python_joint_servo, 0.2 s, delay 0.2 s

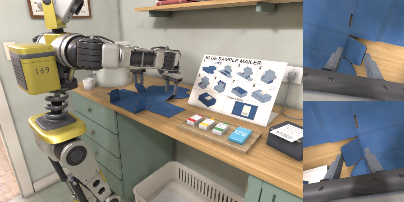R joints 80 16 -86 51 -93 81 35, 584 -113 927, 0 10 -99, 0 99 10, 51. L joints 86 23 -101 54 -80 75 30, 583 170 927, 0 -10 -99, -1 99 -10, 51. Torso joints 458. Base. Camera -281 -837 1304, 65 67 -36, 71 -70 -2
right.servo_j([1.396, 0.271, -1.501, 0.882, -1.630, 1.421, 0.604])
right.gripper.move(0.051)
left.servo_j([1.509, 0.400, -1.758, 0.942, -1.400, 1.311, 0.525])
left.gripper.move(0.051)
torso.move(0.458)
base.move(0.000, 0.000, 0.000)

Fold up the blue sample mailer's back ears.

right.servo_j([1.336, 0.286, -1.364, 0.879, -1.491, 1.327, 0.522])
right.gripper.move(0.050)
left.servo_j([1.442, 0.423, -1.615, 0.926, -1.246, 1.245, 0.428])
left.gripper.move(0.050)
